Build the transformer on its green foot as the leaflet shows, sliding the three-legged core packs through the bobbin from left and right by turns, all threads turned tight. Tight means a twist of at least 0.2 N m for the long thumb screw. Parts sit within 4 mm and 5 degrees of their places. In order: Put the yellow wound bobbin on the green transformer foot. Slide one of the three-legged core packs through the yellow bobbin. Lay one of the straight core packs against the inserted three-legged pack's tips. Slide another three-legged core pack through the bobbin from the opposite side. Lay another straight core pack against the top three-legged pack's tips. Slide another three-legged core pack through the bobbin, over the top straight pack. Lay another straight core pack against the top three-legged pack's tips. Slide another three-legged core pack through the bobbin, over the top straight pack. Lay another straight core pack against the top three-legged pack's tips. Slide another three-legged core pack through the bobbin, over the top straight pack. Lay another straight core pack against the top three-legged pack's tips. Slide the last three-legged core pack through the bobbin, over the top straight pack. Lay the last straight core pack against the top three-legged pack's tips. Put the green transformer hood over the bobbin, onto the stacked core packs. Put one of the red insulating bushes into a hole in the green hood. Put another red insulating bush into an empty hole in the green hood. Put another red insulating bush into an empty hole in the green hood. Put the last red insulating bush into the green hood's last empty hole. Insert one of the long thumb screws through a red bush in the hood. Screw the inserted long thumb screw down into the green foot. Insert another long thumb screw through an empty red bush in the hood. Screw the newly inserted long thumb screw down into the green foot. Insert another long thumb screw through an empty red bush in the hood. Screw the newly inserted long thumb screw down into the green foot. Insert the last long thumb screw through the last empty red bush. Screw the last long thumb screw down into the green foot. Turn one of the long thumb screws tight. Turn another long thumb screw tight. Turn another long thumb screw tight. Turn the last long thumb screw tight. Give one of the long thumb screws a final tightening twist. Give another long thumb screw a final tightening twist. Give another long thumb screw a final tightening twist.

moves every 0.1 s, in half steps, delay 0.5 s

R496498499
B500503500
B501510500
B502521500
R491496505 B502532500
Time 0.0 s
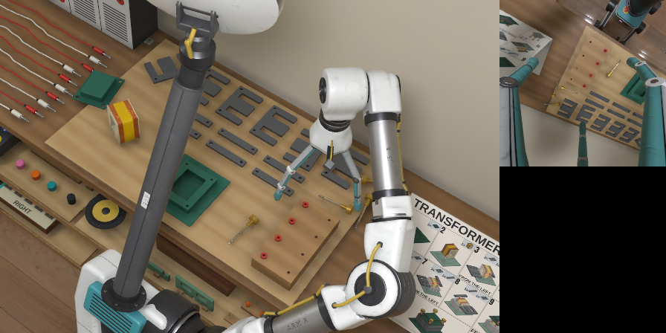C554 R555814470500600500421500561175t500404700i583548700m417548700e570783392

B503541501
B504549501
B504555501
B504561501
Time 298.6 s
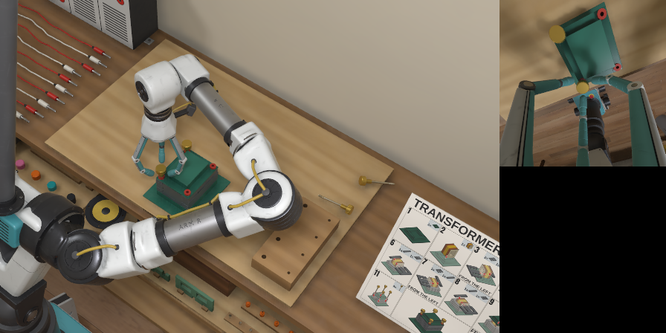C554 R468856507500600500522500403037t500475700i522513700m478513699e526790441

R498498501500350500500
R498498501500350500500e509534508
R496498501500350500500
R496496499500350500500t500503500i498499500m502498500e506528506
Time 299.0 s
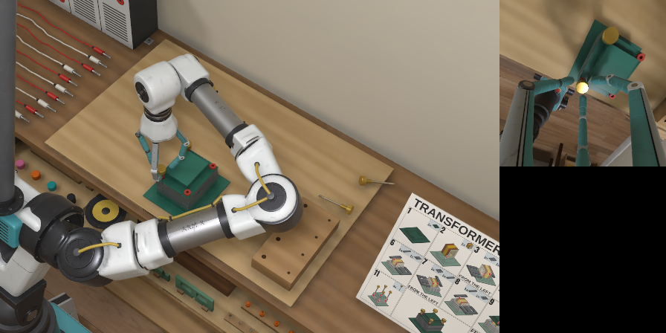C554 R468856507500600500590500456038t500475700i522513700m478513699e528796444

R496498499500350500500t500509500i493496500m507496500
R497498499500350500500t500502500i498499500m502499500
R497498499500350500500t500507498i491494497m509495497e504530507
R497498499500360500500t500504500i497498500m503498500
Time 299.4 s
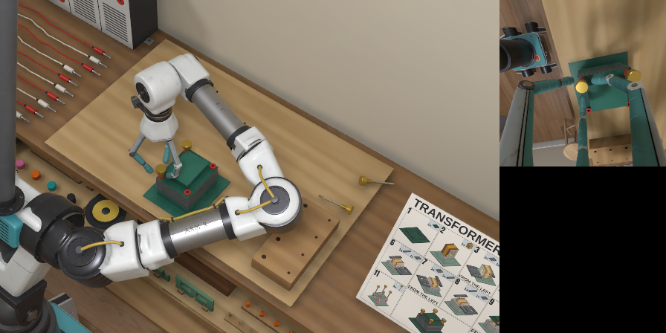C554 R468856508500600500590500543038t500475700i522513700m478513699e529801446

R497498499500400500500i497498501m503498501
Rt500501500i497498500m502499500
Rt500507496i489493495m512494495
R496498501t500513494i481488491m519491491
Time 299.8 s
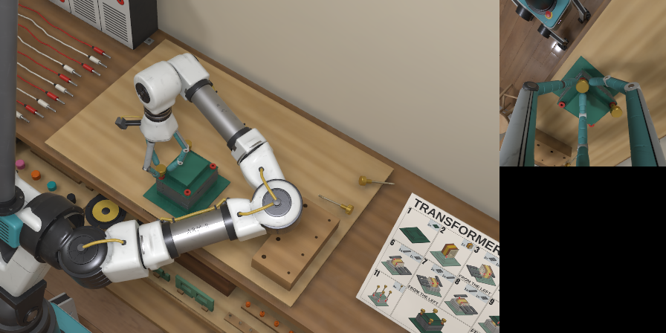C554 R468856507500600500522500597026t500481699i517510699m484510699e530806448

Rt500514495i480488491m519491492
R496496499499508498500t500511497i484490494m515493495
R496496499499550498500t500508498i488492495m511495496
R496496499499596498500e500484487
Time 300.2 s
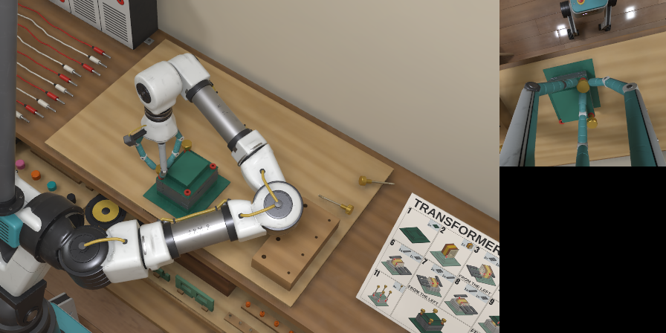C554 R468856507499600500479500598021t500483699i515509699m486508699e530808449

R497496499500632500500
R497496499500644500500m512495496e499474477
R496496499500648500500
R496496501500650500500e497470478
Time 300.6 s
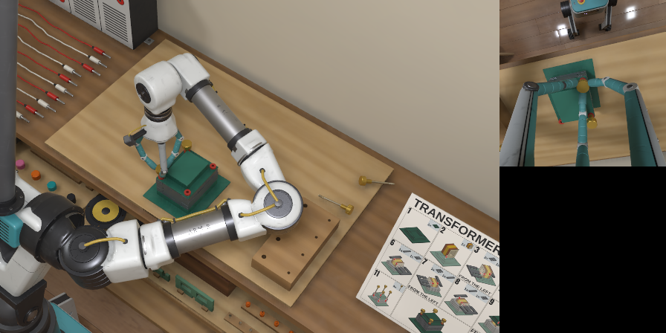C554 R468856507500600500487501599020t500483698i515509699m487508698e530808450

R496498501502650499500
R496496501501650497500
R496496501499650498500t500510497i485492495m514494495e496474482
R497496503500650500500t500512496i483491493m516493494
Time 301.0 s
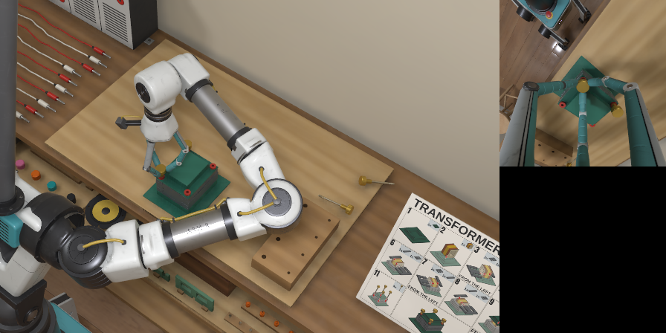C554 R468856507500600499563501578020t500483698i515508699m487508698e529803447

R499496503500650500500t500514495i481489492m518491492
R499496503502650499500
R499496503501650497500t500513496e493470479
R499496503499650498500
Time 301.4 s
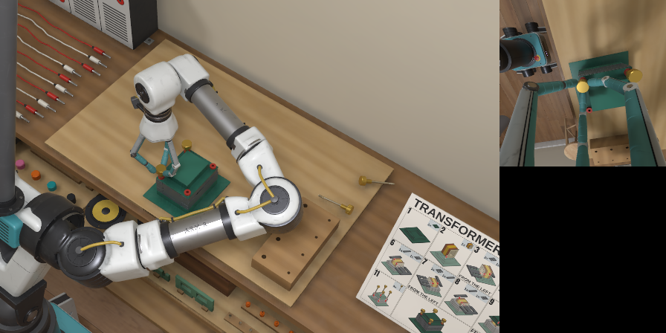C554 R468856507500600499600500499020t500483698i515508699m487508698e528798445

R498496501499650498500e491466480
R501496502500650500500
R500496500501650497500e490468478
R500496500499650498500
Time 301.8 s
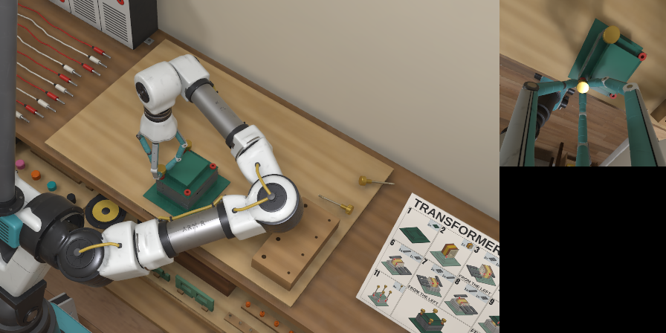C554 R468856507500600500562500421019t500484698i514509698m487508698e527793443

R500496500499648498500e487466481
R500496500500648500500
R500496500500650500500
R499496498499650498500e486468484
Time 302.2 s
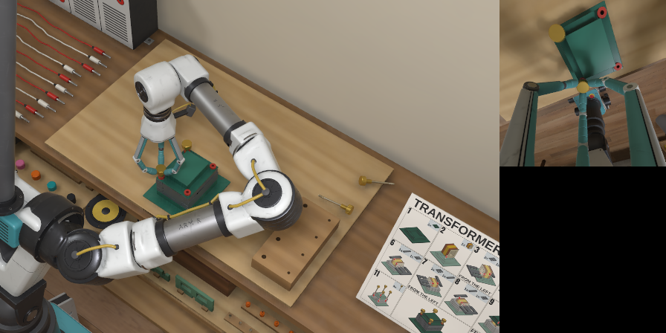C554 R467856507500600500477500403019t500484698i514509698m487508698e525787440

R497496499499650498500
R497496499499634498500t500509497i486491494m514493494
R497496499500550500500t500503499i495497498m505498498e495490491
R497496499500454500500t500499500i500501500m499500500
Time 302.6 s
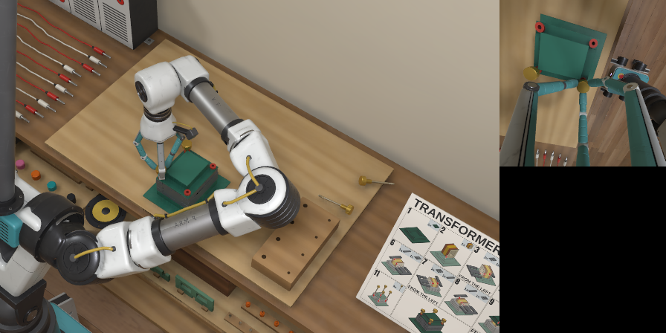C554 R468856507500600500410499456019t500484698i514509699m487508698e523782438

R497496499500384500500i501501500m499500500
R497496499500358500500t500498500i502500500m499501500e522540508
R498498501500352500500t500498500i502500500m499502500
R497498499500352500500t500495500i504502500m496503500e516536509
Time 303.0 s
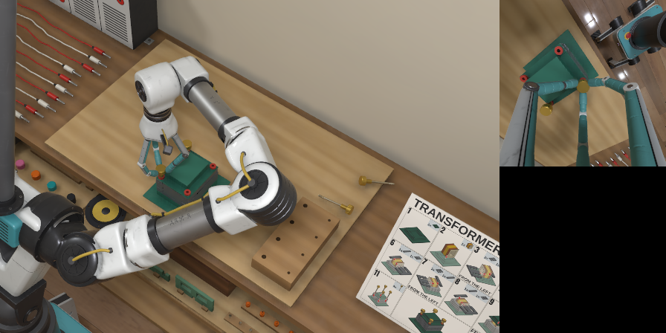C554 R468856507500600500404500528020t500484698i515509699m487509698e520776436

R496498501500350500500t500495500i504502500m495504500
R497498499500350500500t500496501i504502501m495502501
R496498499500350500500t500497501e516538509
R497498499500352500500
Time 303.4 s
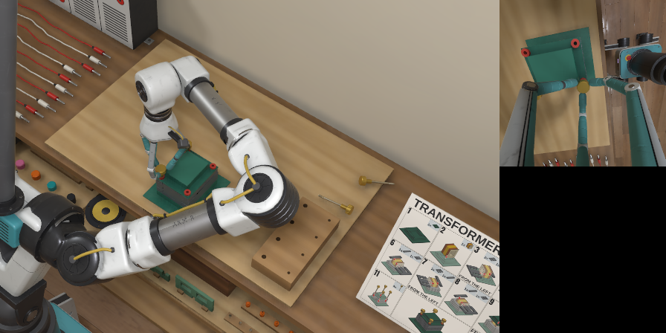C554 R468856507500600500410500455025t500481698i517510699m484509699e523782438

R496498499500350500500e513530506
R496498501500350500500
R496498501500350500500
R497500499500350500500e511534507
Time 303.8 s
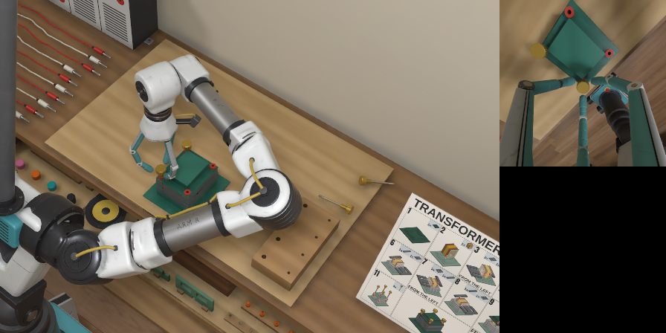C554 R468856507500600499479499402037t500476699i521513700m478513699e525788440

R497498499500350500500
R497498499500350500500
R496498499500352500500e511536507
R496500501500352500500
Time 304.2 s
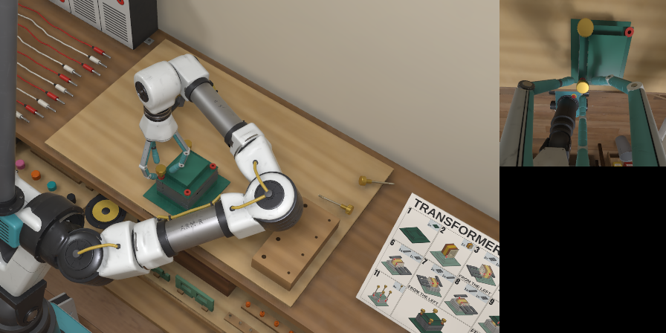C554 R468856507500600499563499423038t500475699i522513700m478512699e527793443

R496498499500350500500e508532506
R497496499500350500500t500502500i497498500m502499500
R497498499500350500500t500508500i493495500m507496500e504530507
R497498499498350501500t500501500i498498500m502499500
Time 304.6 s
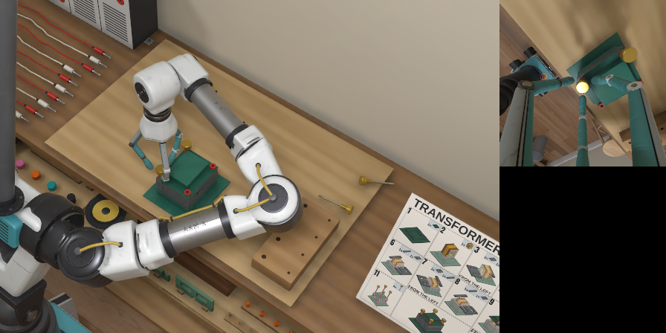C554 R468856507500600500600500501038t500475699i522513700m478512699e528798445

R496498501500350500500t500505499i493495498m508496498e504528507
R498498501500358500500t500502500i498499500m502499500
R498498501500400500500t500504500i496498500m503498500
R497498499t500499500i499499500
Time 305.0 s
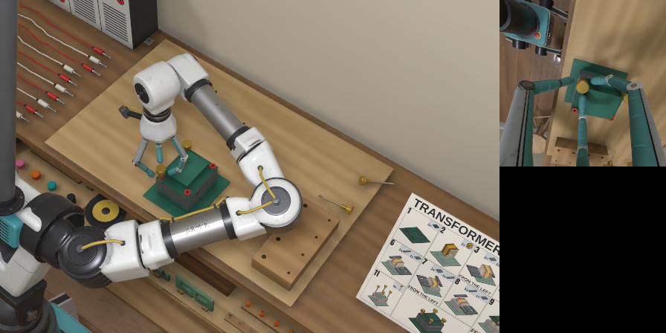C554 R468856507500600500562500579031t500478699i519511700m480511699e529803447

Rt500505498i491494496m508496497
Rt500510497i486491494m513493495
Rt500510497
R497496499500508500500
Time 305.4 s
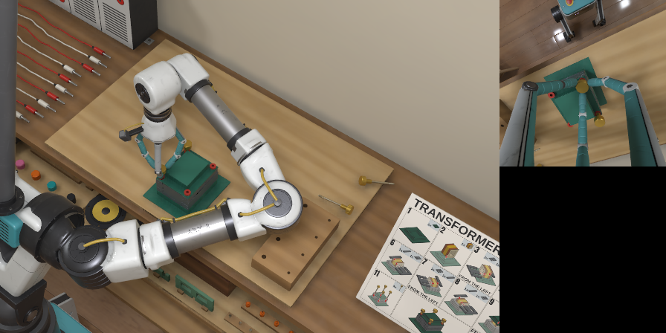C554 R468856507500600500485500599023t500481699i515509700m485509699e530808450

R497496499500548500500
R497498499500596500500e501486483
R496498499499632498500
R496496499499646498500e498472482
R496496499500648500500
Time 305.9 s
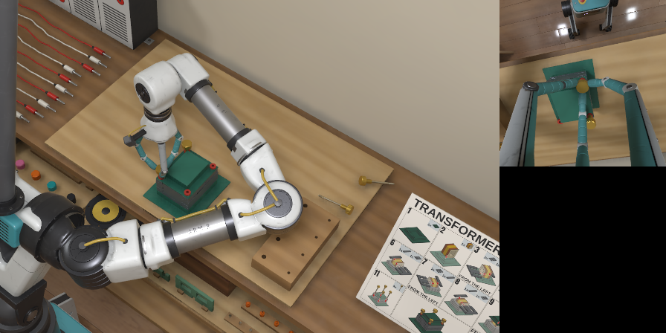C554 R468856507500600500478500598020t500483698i514509699m486508698e530808450

R496496499500650500500e497474480
R496498499500650500500i487492495
R496496501500650500500m512492496e496472480
R496498501502650499500t500510497i485491494m514491495
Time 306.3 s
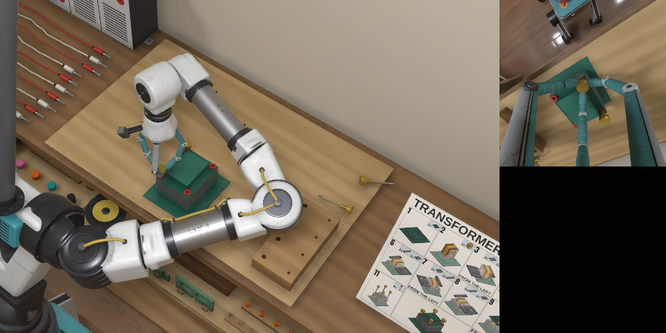C554 R468856507500600499533500594020t500483698i514509699m487508698e529805448

R496496501501650497500t500511496i483490493m516490493e497472478
R496496501499650498500t500513496i481488492m519489492
R496496501500650500500e496472480
R496498501500650500500
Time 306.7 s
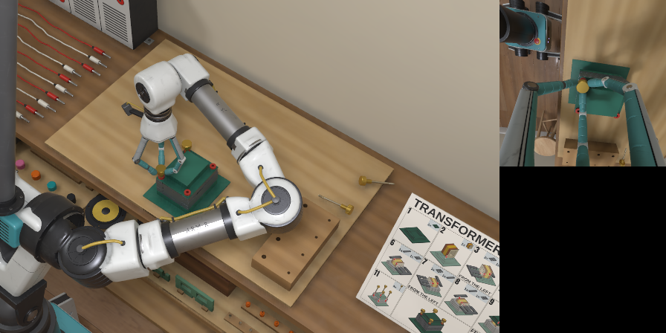C554 R468856507500600499594501533020t500483698i514509699m486508698e529800446

R498496501500650500500e493474479
R498496501499648498500
R498496501499648498500e492472482
R496498501499650498500
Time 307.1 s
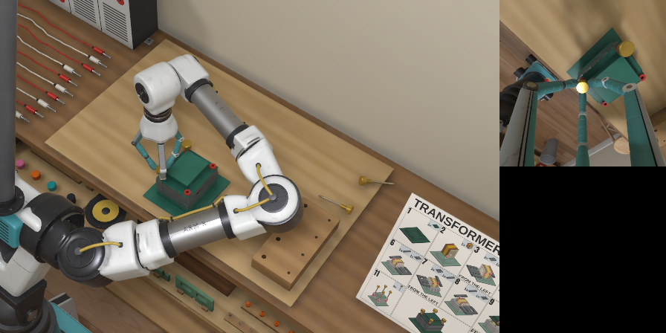C554 R468856507500600499585500447019t500484698i513509699m486508699e527794444

R498496501502650499500t500510497i484490494m515491494e489470479
R498496501502650499500t500511497i482488493m517490493
R498496501499650498500t500512496i480488492m518489492e489468480
R498498501500650500500
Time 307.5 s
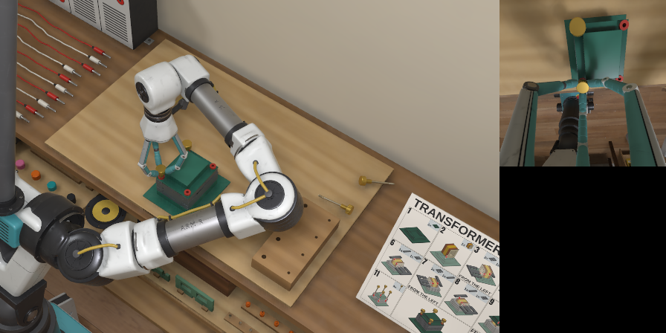C554 R468856507500600499512499401019t500484698i513509699m486508699e526789441

R498498501500650500500t500510497i483490493m515491494e484466482
R497496499500650500500t500511496i481488492m517490493
R497496499500634500500t500509497i485491494m513492495
R497496499500550500500t500503499i495497498m505497498
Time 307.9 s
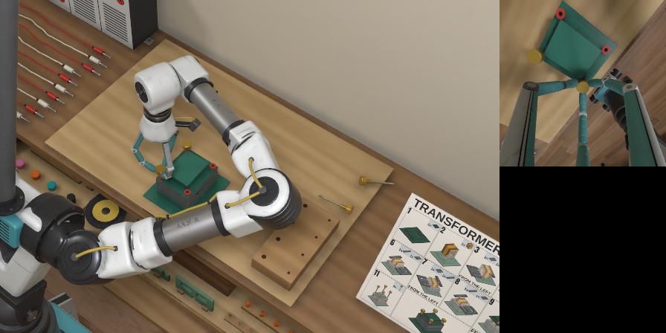C554 R467856507500600500430500429019t500484698i514509699m487508699e523783439

R497496499500454500500t500499500i500501500m499500500e508514499
R497498499500384500500t500499500i501501500m499501500
R498498501500358500500t500499500i502500500m499502500
R497498499500352500500t500498500i502500500m499502500e518540511
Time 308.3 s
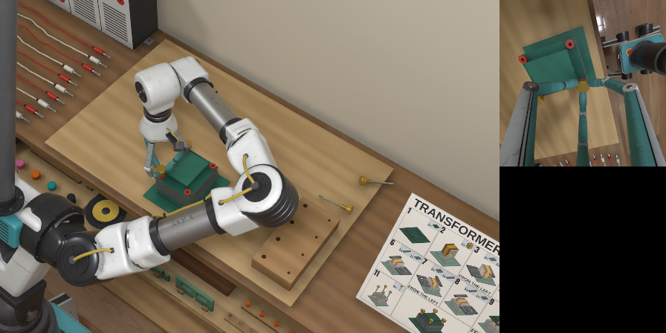C554 R468856507500600500401500510019t500483698i514509699m487508698e520777436

R498498501500350500500t500495500i506502500m496503500
R497498499500350500500t500495500m495503500
R496498499502350499500t500496501e515536508
R496498499500350500500i502501500m497501501
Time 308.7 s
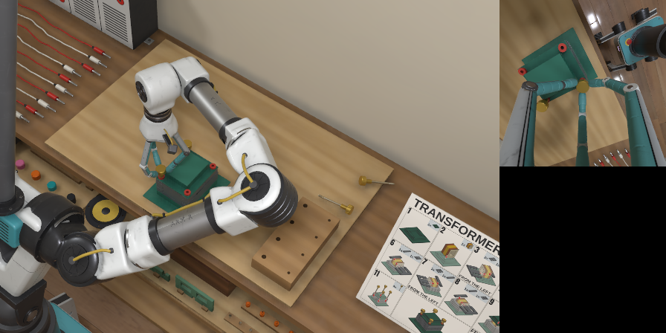C554 R468856507500600500401500486023t500482698i515511699m485509699e522781438

R497498499502350499500t500499501
R497498499500352500500e513536508
R498498501500352500500
R497498499500350500500e509528508
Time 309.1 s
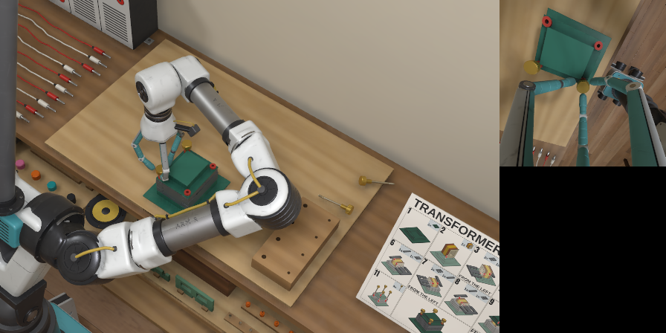C554 R468856507500600499449499414034t500476698i521512699m480512699e525787440

R496498501500350500500
R497498499500350500500
R496498499500350500500e510536509
R497498499500350500500
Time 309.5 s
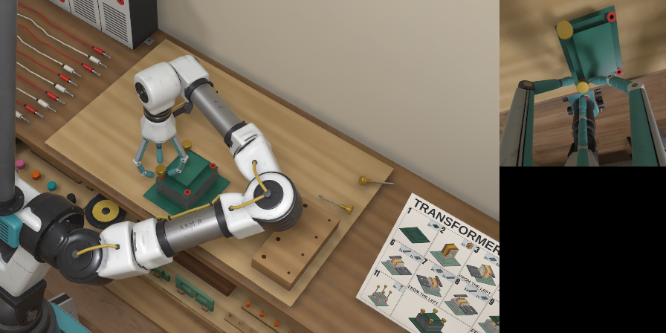C554 R468856507500600500535500406038t500475699i522513699m478513700e527792442

R496498499500350500500e508530506
R497500499500350500500
R498500501500350500500t500503500i498498500m503498500
R498496501500350500500t500508500i493496500m508496500e506530506
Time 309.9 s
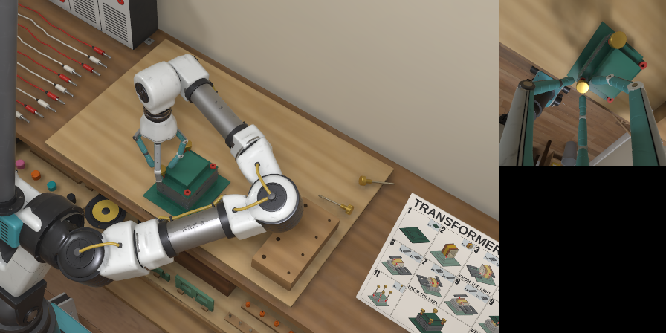C554 R468856507500600499595500469038t500475699i522513699m478513700e528797445

R496496499500352500500t500501500i499499500m502499500
R496498499500352500500t500506498i493496498m508496497
R497498499500358500500t500503500i498499500m502498500e504532507
R498498501500400500500i497498501m503498501
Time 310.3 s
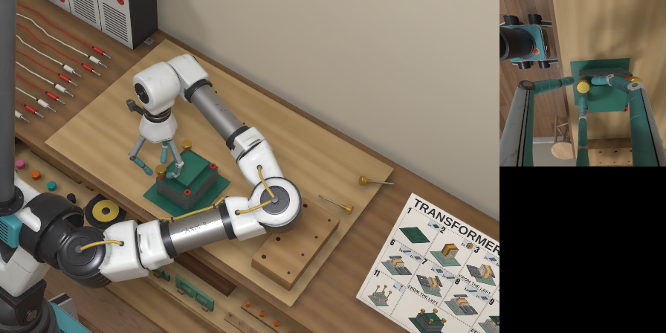C554 R468857507500600500584500555038t500475699i522513699m478513700e529803447

R497498499500448500500t500499500i500500501m501500500
Rt500506497i491494496m509496496
Rt500512495i484491493m516492493
Rt500509497i487492495m513493495
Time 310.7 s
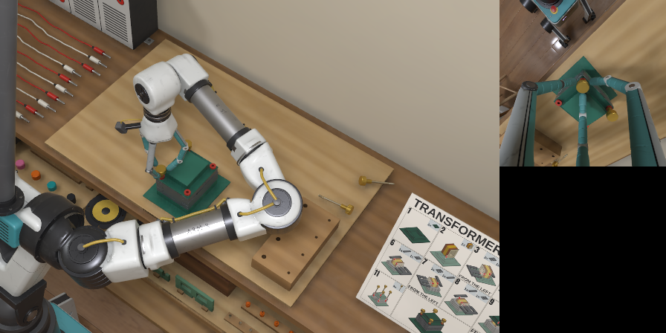C554 R468856507500600500510500600023t500482698i516509698m485509698e530808449

hold
Ri487492495m513493495
Rt500509498m514493495
Rt500507498i490494496m511494496
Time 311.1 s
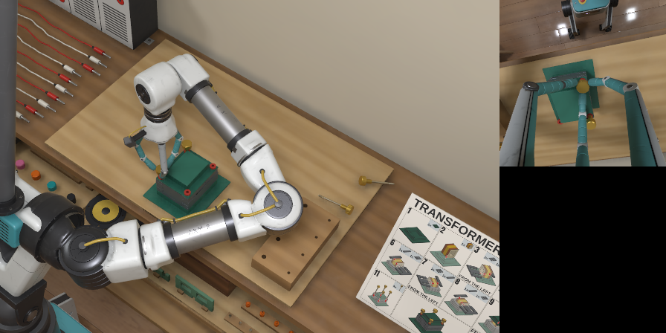C554 R468857507500600500477500597021t500483698i515509699m486508699e530809450

Rt500502499i497498499m504498499
Rt500499500i501500500m499500500
Rt500499500i501501500m499501500
Rt500498500i501501500m498501500
Rt500498500i502501500m498501500
Rt500494500i505503500m495503500
Rt500492501i507504500m493504500
Rt500493501m494504500
Rt500496501i504501500
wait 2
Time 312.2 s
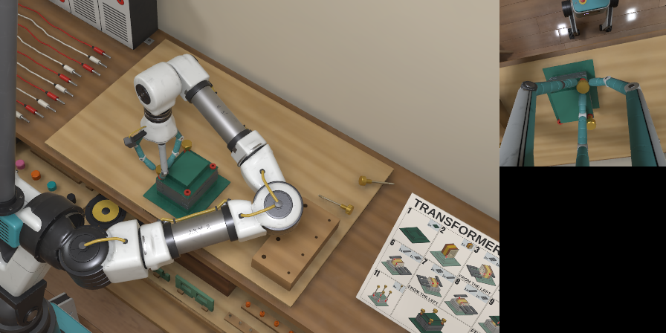C554 R468856507500600500477500597029t500480698i518511699m482510699e530809450

R496490501t500499500
R496484501
R496478501499500498500
R496478499
hold
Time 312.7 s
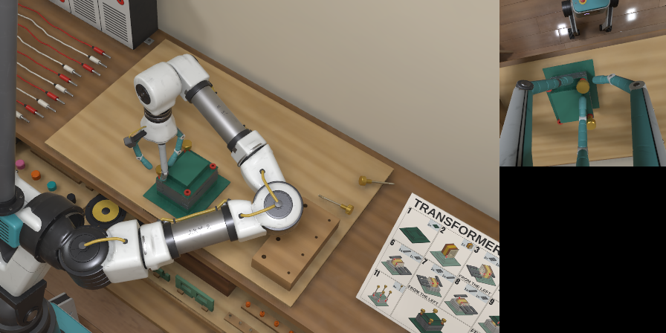C554 R468856507500600500477500597043t500472699i524514699m476514699e530809450

R497492499
hold
hold
hold
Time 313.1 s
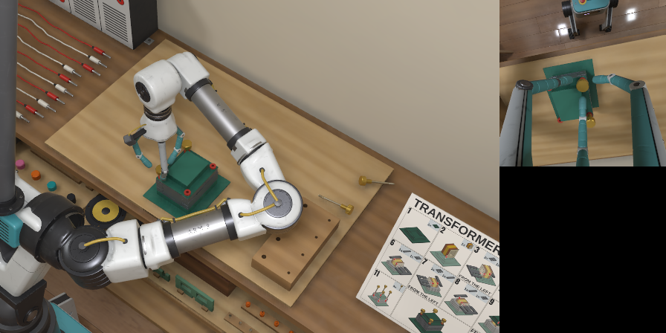C554 R468854507500600500477500597043t500472699i525514699m476514699e529807450

R496504499
R496512499
R497516499
R498516501502500499500
R498510501
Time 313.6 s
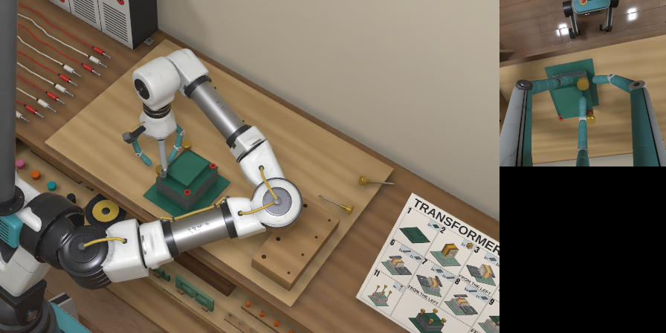C554 R468853507500600500477501597043t500472699i525514699m476514699e529807451

hold
hold
Rt500502500i498499500m502499500
Rt500508500i493497500m506496500
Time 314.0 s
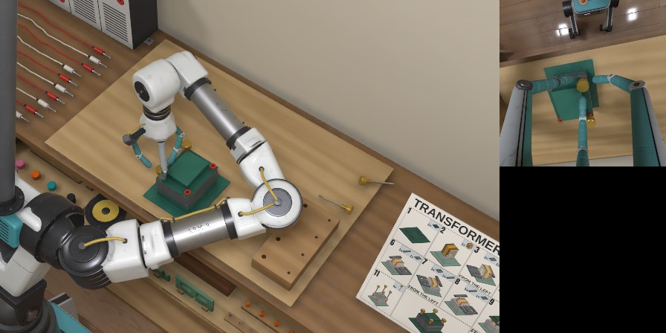C554 R468856507500600500477500597043t500472699i525514699m476514699e530808450

Rt500512500i490495500m510495500
Rt500511500i490495500m509495500
Rt500503499i495497499m505497499
Rt500508497i490494496m510494496
Rt500514495i483489493m517490493
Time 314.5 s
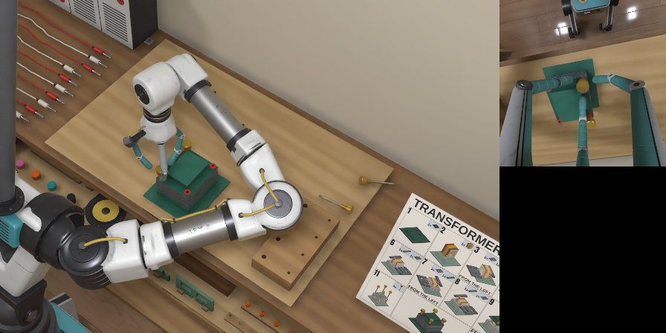C554 R468856507500600500477500597041t500473699i524513699m477513699e530809450

R497498499t500515495i482489493m518490493
hold
Ri483489493
hold
hold
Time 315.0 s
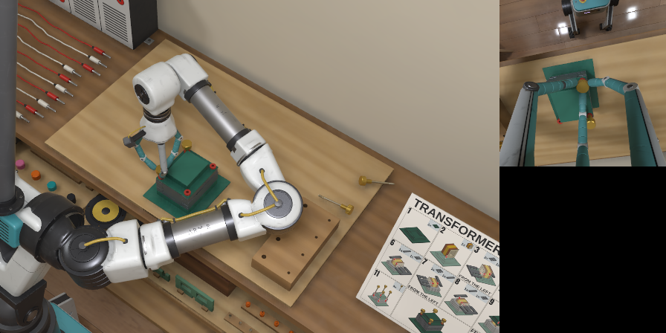C554 R468856507500600500477500597019t500484698i514509699m487508698e530809450

R496498499500548500500e502492487
R496498499500598500500
R496498499500636500500e501476478
R496498499501646502500
R496498501501650502500e499474477
R496498499500650500500
R496498501500650500500
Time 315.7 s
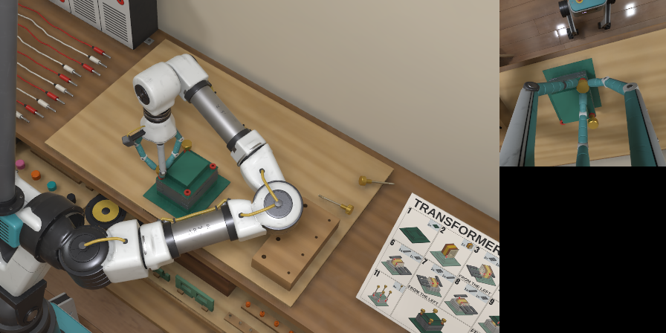C554 R468856507500600500501500600019t500484698i514508699m487508698e530807449

R496498501500650500500e499478479
R498498501500650500500i482488492m516489493
R496498501500650500500e496472480
R496498501500650500500
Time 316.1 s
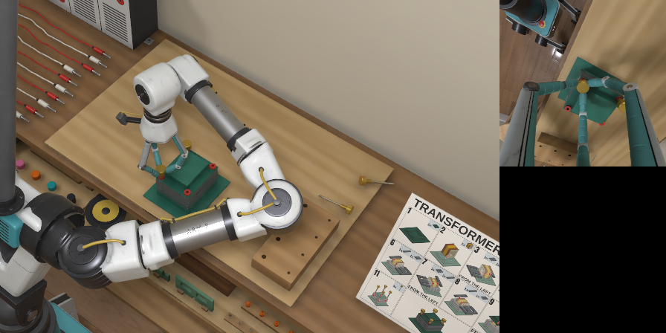C554 R468857507500600500578500563019t500484698i514509699m487509698e529802447

R496498501502650499500e495472479
R498498501502650499500
R498498501500650500500e494472477
R498498501500650500500
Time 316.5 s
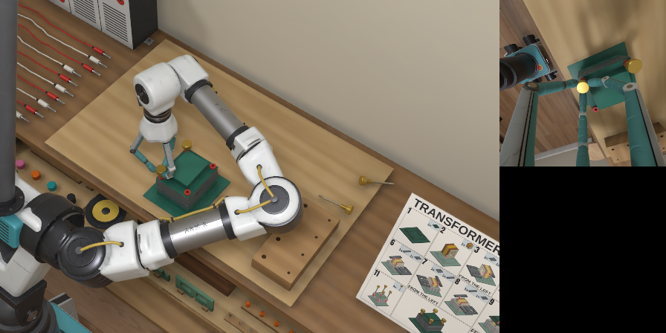C554 R468857507500600500598500479019t500484698i514508698m487508698e528797445

R498498501500650500500
R498496501500648500500e492474482
R497498499500648500500
R498498501500650500500
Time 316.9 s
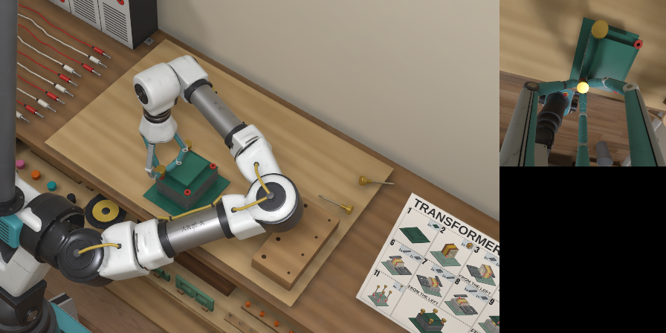C554 R467857507500600500544500410019t500484698i514508698m487508698e527792442

R497498499500650500500e488472483
R497498499500650500500
R497496499500650500500t500513496m515488494e485464480
R497498499500650500500
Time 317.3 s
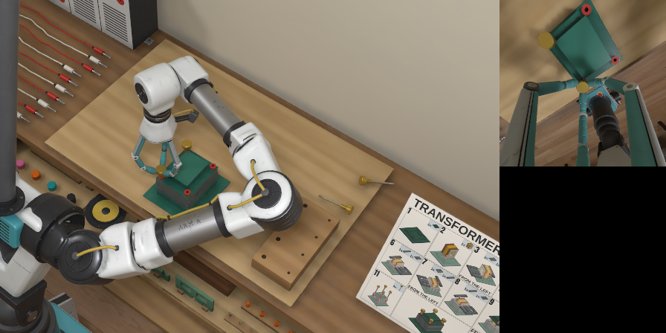C554 R467857507500600500458500409019t500484698i514508698m487508698e525787440

R497498499500634500500t500510497i487492495m512491495
R497498499500554500500t500503499i496497498m504497498
R497498499500462500500t500499500i501500500m500501500e506514500
R497498499500394500500t500499500i501500500m499501500
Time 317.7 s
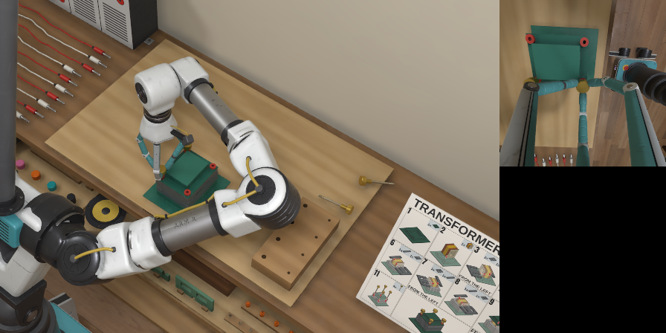C554 R468857507500600500403500476019t500484698i514508698m487508698e522781437

R497498499499368498500t500498500i502500500m499501500
R498498501499360498500t500498500i502501500m499501500e518538511
R496498501499360498500t500495500i504503500m496503500
R496498501500360500500i505503500m495503500e515534508
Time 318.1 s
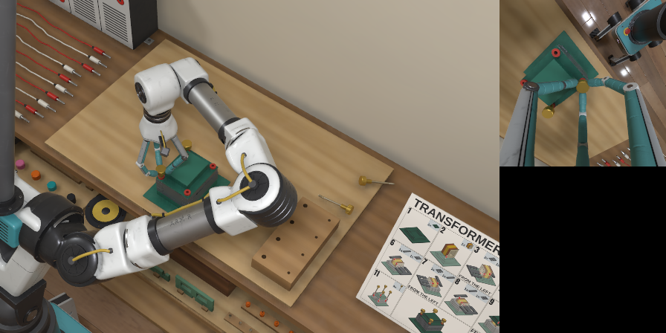C554 R468857507500600500402500518022t500483699i515509698m485508698e521778436

R497498499500360500500t500496501i504502501m496503501
R497498499500360500500
R497498499500360500500e512530504
R496498501500362500500t500499500m499500500
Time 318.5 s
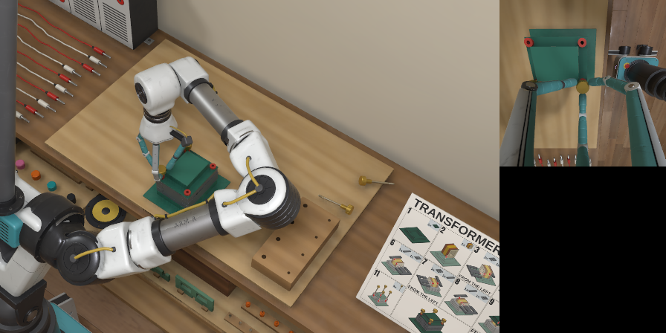C554 R468857507500600500419500441028t500479699i518510699m483510699e524784439

R498496501502362499500
R497498499502360499500
R497498499499360498500e510532509
R496498499499360498500
